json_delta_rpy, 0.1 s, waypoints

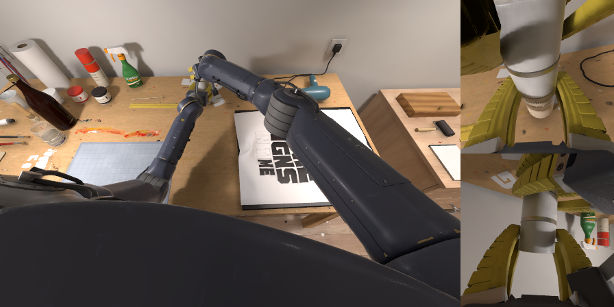R 776 352 191, 63 52 -58, -63 77 0, 61. L 779 350 97, 94 14 -31, 15 -99 0, 63. Head 15 59. Camera 86 18 709, 50 14 -86, 27 -96 0

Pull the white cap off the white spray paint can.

{"right": {"position": {"x": 1.1, "y": -0.2, "z": 27.1}, "rotation": {"roll": -0.1, "pitch": -0.2, "yaw": -0.2}, "grip": 0.45}, "left": {"position": {"x": 0.0, "y": -0.2, "z": -0.2}, "rotation": {"roll": -0.2, "pitch": 0.1, "yaw": 0.3}, "grip": 0.45}, "head": {"pan": 0.4, "tilt": -0.2}}
